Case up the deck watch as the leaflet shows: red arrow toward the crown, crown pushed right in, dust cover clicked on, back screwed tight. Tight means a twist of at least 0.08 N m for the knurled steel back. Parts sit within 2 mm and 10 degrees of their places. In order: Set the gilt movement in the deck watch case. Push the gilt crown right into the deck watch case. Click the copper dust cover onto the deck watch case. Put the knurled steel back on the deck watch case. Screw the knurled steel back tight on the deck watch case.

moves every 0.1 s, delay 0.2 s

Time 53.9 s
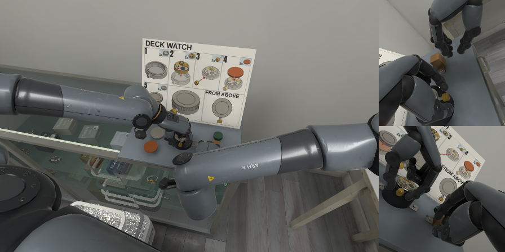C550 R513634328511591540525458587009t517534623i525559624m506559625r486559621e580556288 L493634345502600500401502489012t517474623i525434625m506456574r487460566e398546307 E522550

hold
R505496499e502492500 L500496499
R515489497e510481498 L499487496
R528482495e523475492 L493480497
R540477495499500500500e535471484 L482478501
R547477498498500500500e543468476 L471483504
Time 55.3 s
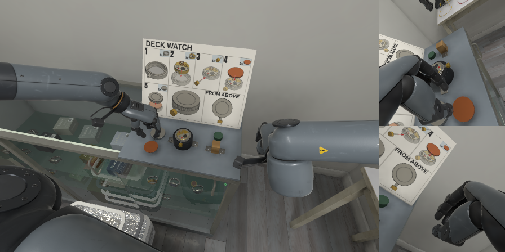C550 R560615329509595531527467591009t517534623i525559624m506559625r486559621e616526254 L466627349502600501401502489012t517474623i525434625m506456575r487460566e391532293 E522550

R553484506495501501500
R551485506496501501500
R549486506496500501500
R543488505496500501500
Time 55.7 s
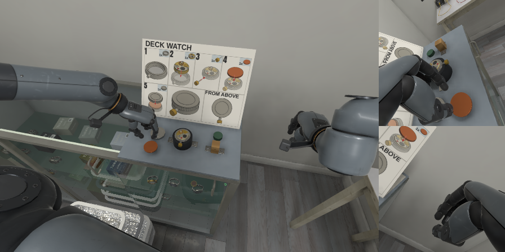C550 R583609332508597524529474592009t517534623i525559624m506559625r486559621e621522237 L465628349502600500401502489012t517474623i525434625m506456575r487460566e391532293 E522550

R533490505497501501500
R521494503
R509497501
hold
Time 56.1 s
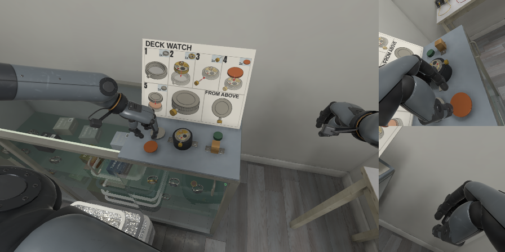C550 R599604334506598520530479593009t517534623i525559624m506559625r486559621e622521230 L465627349502600500401502489012t517474623i525434625m506456575r487460566e391532293 E522550

hold
hold
hold
hold
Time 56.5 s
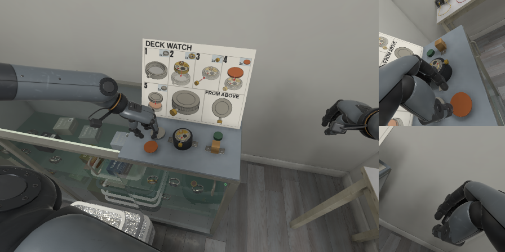C550 R601603334506598520530479593009t517534623i525559624m506559625r486559621e622521229 L465628349502600500401502489012t517474623i525434625m506456575r487460566e391532293 E522550

R500501500
hold
hold
hold
Lt500502501i500498501m500500501
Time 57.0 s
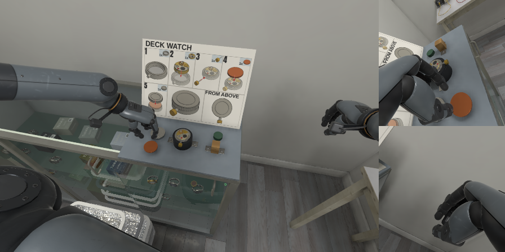C550 R600604334506598520530479593009t517534623i525559624m506559625r486559621e622521229 L465628349502600500401502489012t517474623i525434625m506456575r487460566e391532293 E522550

Lt499510502i501488502m500499511
Lt499523502i502476502m500489531
Lt500532499i503467498m500461545
Lt501529496m500440536
Li502484496m500455518
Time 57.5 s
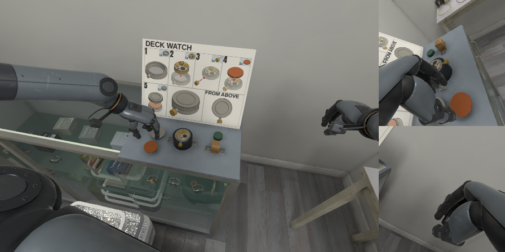C550 R600604334506598520530479593009t517534623i525559624m506559625r486559621e622521229 L465628349502600500401502489051t516495626i527410627m506445607r487460566e391532293 E522550

Lm500474502
Lt500503499m500489499
Li500499500
Lm500496500
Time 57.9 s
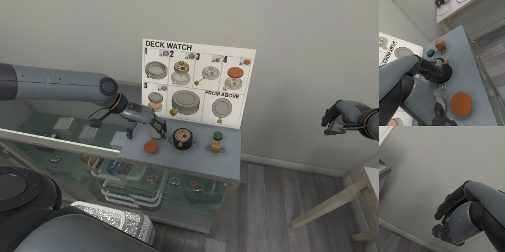C550 R600604334506598520530479593009t517534623i525559624m506559625r486559621e622521229 L465628349502600500401502489096t517512622i529394623m506397624r487460566e391532293 E522550

hold
hold
L501511498t500488502i499509501m500506500
L501521496t500483502i499511501m500512500
L501527495i499512500m500512500
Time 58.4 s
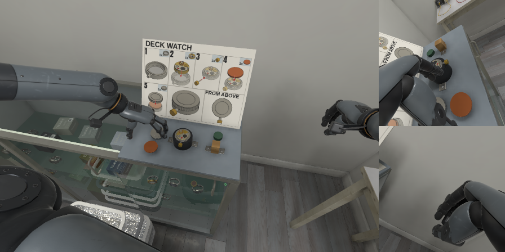C550 R600604334506598520530479593009t517534623i525559624m506559625r486559621e622521229 L465628349502600501401502489096t517512622i529394624m506393624r487460566e391533293 E522550

L501526497t500494500i500505500m500512500
L500523498t500497500i499506500m500505500
L500516499m500505500
L500508500
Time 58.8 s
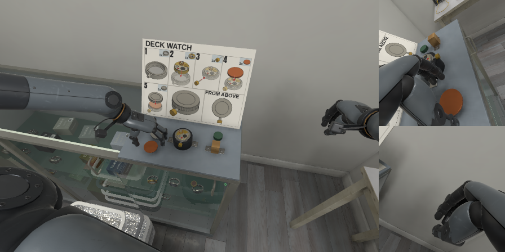C550 R600604334506598520530479593009t517534623i525559624m506559625r486559621e622521229 L466639348502600500401502489073t517496624i528407624m506408624r487460566e392538297 E522550

hold
hold
Lt499498500i500504500m500503500
Lt499495500i499506500m500505500
L500499499m500505500
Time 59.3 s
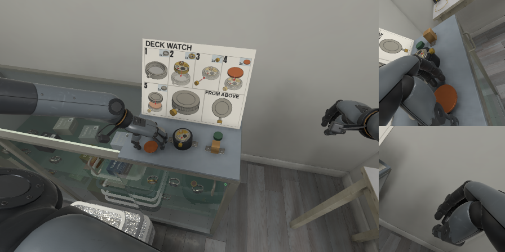C550 R600604334506598520530479593009t517534623i525559624m506559625r486559621e622521229 L466642348502600500401502489068t517495624i527411624m506411624r487460566e392540298 E522550

Lt500496500i499506500m500505500
Lt500496500i499505500m500505500
L500500500t500496500i500505500m500505500
Lt500496500i500505500m500505500
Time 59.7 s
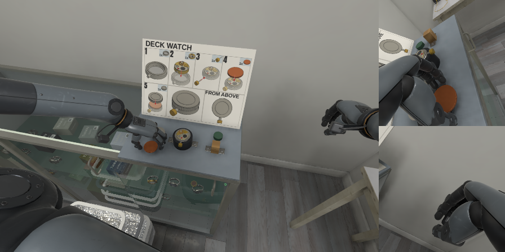C550 R600604334506598520530479593009t517534623i525559624m506559625r486559621e622521229 L466642347502600500401502489056t517490624i527419625m506417624r487460566e392539298 E522550

Lt500496500i500505500m500505500
Lt500496500i500505500m500505500
Lt501500500i500499500m500500501
Lt501496500i500501500m500501500
